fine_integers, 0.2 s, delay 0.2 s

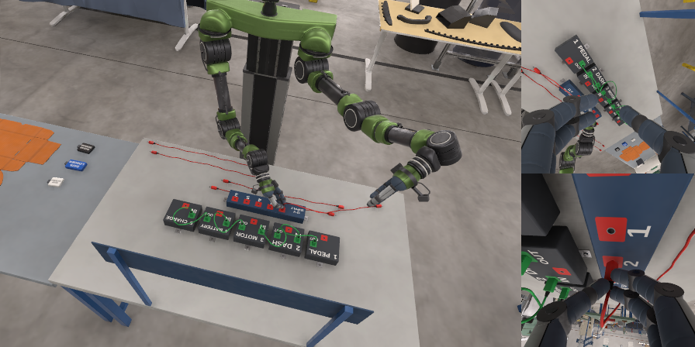R 569 227 84, 13 65 -75, -98 -1 -18, 0, tips 0 -7 145, 12 12 146, -12 7 147. L 735 493 468, 15 -40 -90, 80 -49 35, 26, tips 0 22 146, 12 -21 147, -12 -21 147. Base. Camera 1325 208 1203, -63 -7 -78, -22 97 8
56913,22749,8372,-18264,16853,4864,0,0,-674,14489,1151,1165,14556,-1152,690,14661,73504,49286,46797,23915,12571,-829,2566,0,2181,14556,1151,-2057,14660,-1152,-2133,14654,0,0,0

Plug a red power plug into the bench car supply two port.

56595,22409,6670,-18377,16995,4849,0,0,779,13840,1152,212,14256,-1151,-555,14163,73594,49290,46782,23913,12569,-833,2139,0,2081,14556,1152,-1957,14660,-1151,-1933,14654,1,20,2
